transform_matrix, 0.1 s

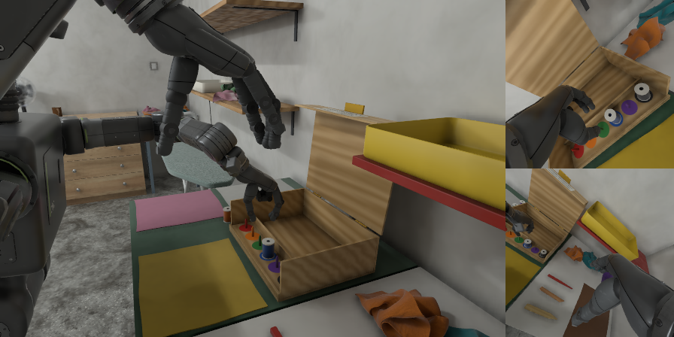R 347 -367 407, 0 0 -100, 100 0 0, 96, tips 15 -12 123, 21 106 124, 4 106 125, -13 107 122, -28 104 102. L 542 -52 124, 0 0 -100, -99 14 0, 34, tips 15 -22 125, 24 -71 126, 6 -72 126, -10 -40 66, -21 -39 59. Base. Camera 255 -709 492, 35 88 -32, 93 -37 -1
right matrix: 0.000 1.000 -0.002 0.347 1.000 0.000 0.003 -0.367 0.003 -0.002 -1.000 0.407; gripper: 0.096; thumb: 0.015 -0.012 0.123; index: 0.021 0.106 0.124; middle: 0.004 0.106 0.125; ring: -0.013 0.107 0.122; little: -0.028 0.104 0.102
left matrix: -0.143 -0.990 0.004 0.542 -0.990 0.142 -0.001 -0.052 0.000 -0.004 -1.000 0.124; gripper: 0.034; thumb: 0.015 -0.022 0.125; index: 0.024 -0.071 0.126; middle: 0.006 -0.072 0.126; ring: -0.010 -0.040 0.066; little: -0.021 -0.039 0.059
base: 0.000 0.000 0.000

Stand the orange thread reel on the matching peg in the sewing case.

right matrix: 0.000 1.000 -0.001 0.347 1.000 0.000 0.002 -0.366 0.002 -0.001 -1.000 0.407
left matrix: -0.152 -0.988 0.002 0.533 -0.988 0.152 0.000 -0.015 0.000 -0.002 -1.000 0.140; gripper: 0.049; thumb: 0.015 -0.014 0.125; index: 0.024 -0.079 0.125; middle: 0.006 -0.079 0.125; ring: -0.010 -0.040 0.067
